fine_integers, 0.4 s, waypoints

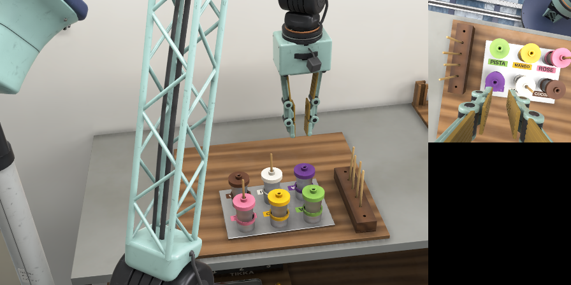R 610 -151 240, -2 1 -100, -38 93 1, 28. Base. Camera -603 -329 1047, 78 26 -57, 27 -96 -7
60982,-15059,23973,5977,-30683,-132,2801,0,0,0

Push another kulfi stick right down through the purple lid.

66320,-27483,18415,6013,-30876,0,2801,-2,-15,-1
